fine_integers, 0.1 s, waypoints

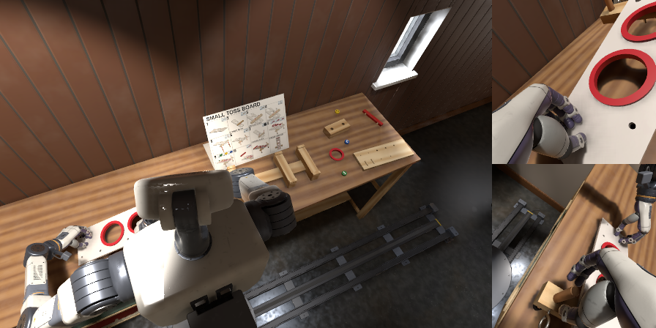R 309 108 156, -3 -30 -95, 9 95 -30, 36, tips 15 21 125, 23 72 125, 6 72 125, -10 40 66, -22 39 59. L 468 376 40, -2 -29 -96, -82 55 -15, 14, tips 15 -33 125, 21 -62 126, 4 -61 125, -12 -62 121, -27 -64 109. Base. Camera -193 29 1362, 47 -27 -84, -42 -91 6
30912,10770,15632,-1474,-30898,4715,3591,1453,2128,12457,2337,7241,12547,603,7197,12524,-969,4027,6607,-2162,3863,5925,46763,37642,3978,13635,-26330,3755,1386,1543,-3263,12474,2119,-6167,12574,439,-6130,12537,-1247,-6164,12143,-2710,-6413,10877,0,0,0

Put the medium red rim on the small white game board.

30996,10840,15575,-1367,-30957,4914,3594,1466,2113,12457,2392,7219,12511,606,7126,12507,-971,4032,6621,-2143,3862,5928,46554,37448,3493,13611,-26309,3743,1607,1549,-3157,12514,2109,-6196,12538,346,-6179,12556,-1248,-6160,12145,-2705,-6410,10879,4,30,-4
